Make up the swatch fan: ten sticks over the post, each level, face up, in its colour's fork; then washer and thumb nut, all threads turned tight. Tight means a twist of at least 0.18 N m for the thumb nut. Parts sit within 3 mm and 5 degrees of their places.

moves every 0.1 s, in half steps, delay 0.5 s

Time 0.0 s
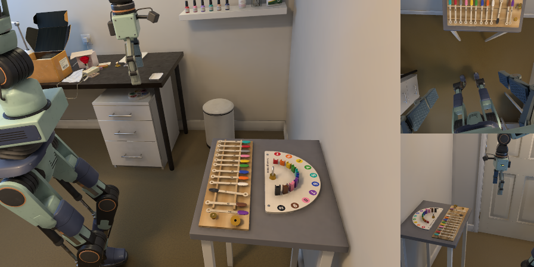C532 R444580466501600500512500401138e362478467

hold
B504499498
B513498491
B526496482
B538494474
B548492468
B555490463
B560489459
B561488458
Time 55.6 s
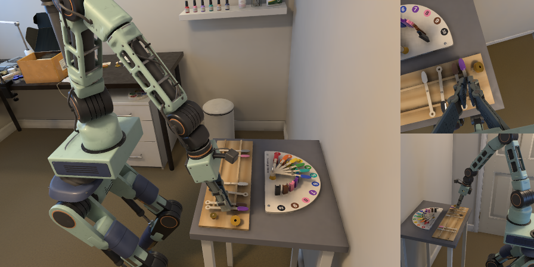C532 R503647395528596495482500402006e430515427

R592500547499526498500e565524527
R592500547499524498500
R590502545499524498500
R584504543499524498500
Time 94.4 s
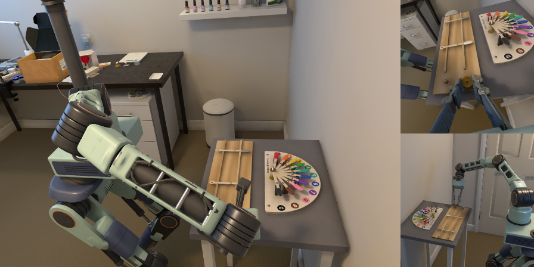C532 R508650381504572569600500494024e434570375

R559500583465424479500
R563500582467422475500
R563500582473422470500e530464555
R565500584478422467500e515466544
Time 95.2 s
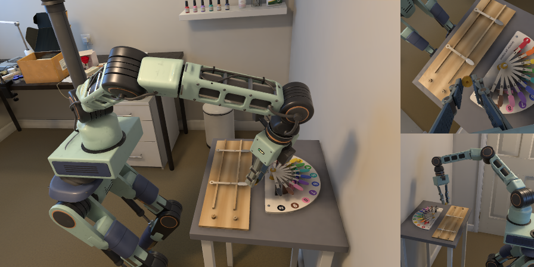C532 R529638409478596518565500576024e459551401

R506514505
hold
hold
R500500500500500500500
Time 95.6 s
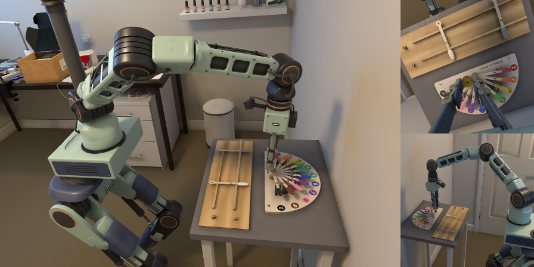C532 R541639426497600500518501598024e461546406

hold
R498502501
R496504501
hold
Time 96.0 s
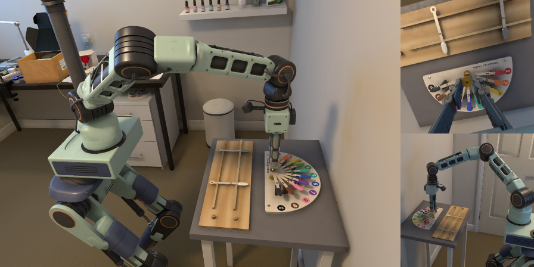C532 R542642427500600500514500599024e461547406

R500502500
R500506500
R500508500
R500508500
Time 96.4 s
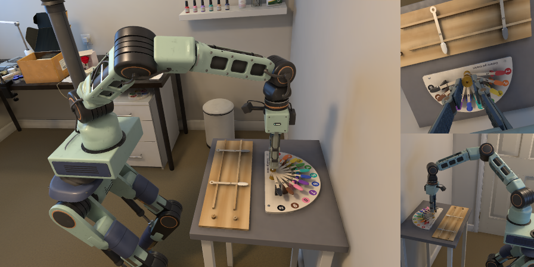C532 R542642427500600499513501599024e461547406

R500508500
R500508500
R499506498500502500500
R500504500500512500500
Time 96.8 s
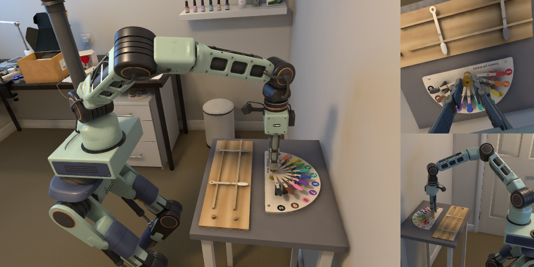C532 R542643427500600499514500599024e461547406

R500504500500528500500
R500504500500556500500
R500504500500582500500
R500504500500596500500
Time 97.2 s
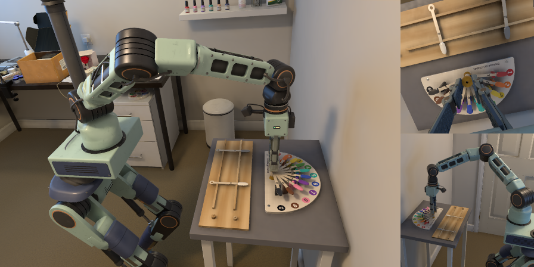C532 R542644427501600500514500599024e461548406

R500504500500606500500e504484522
R501504502500612500500
R501504502500612500500
R501504502500612500500
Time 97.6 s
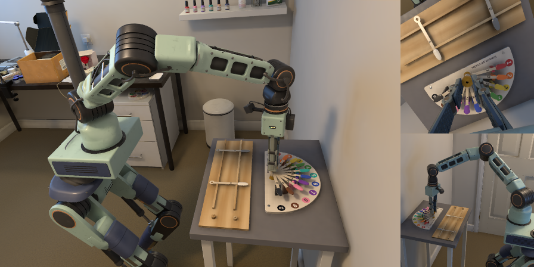C532 R542644427500600500551500586024e461545409

R501504502500610500500
R501504502500610500500
R501504502500612500500
R503504500500612500500e505490526
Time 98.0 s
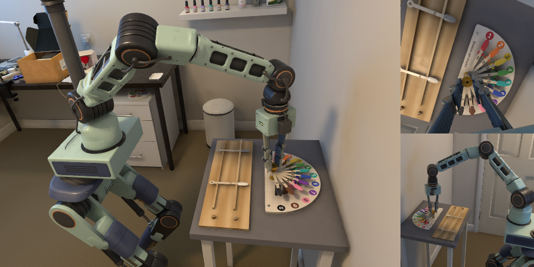C532 R542644427500600500598500522024e462541414

R503504500500610500500
R503504500500612500500
R503504500500612500500
R503504500500612500500
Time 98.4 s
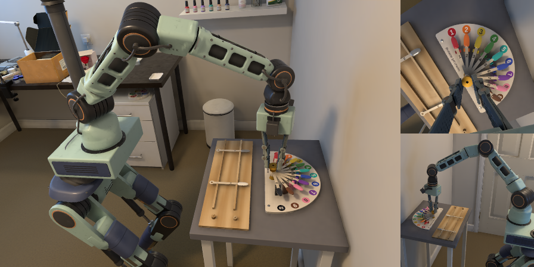C532 R542644427500600500582500443024e463537421

R503504500500610500500
R502504499500610500500
R502504499500610500500e505494524
R502504499500612500500
